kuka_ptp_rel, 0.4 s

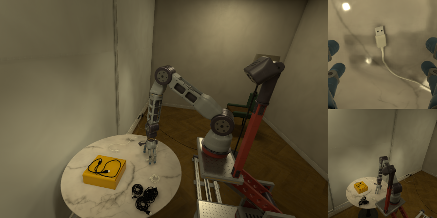R joints 14 55 121 -149 -4 -166, 652 -96 36, 1 3 -100, 51 -86 -3, 116, tips 18 -66 147, 18 66 147, -18 66 147, -18 -65 147. Torso joints 505. Base. Camera 499 826 835, 8 -92 -39, -99 -13 9

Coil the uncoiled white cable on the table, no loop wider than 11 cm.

PTP_REL {A1 -0.34, A2 0.69, A3 -0.09, A4 3.46, A5 0.61, A6 -5.58}
GRIP(89.5)
SET_thumb({thumb_x 0.0, thumb_y 7.7, thumb_z 0.2})
SET_index({index_x 0.0, index_y -13.5, index_z 0.2})
SET_middle({middle_x 0.0, middle_y -14.1, middle_z 0.1})
SET_ring({ring_x 0.0, ring_y 14.6, ring_z 0.1})
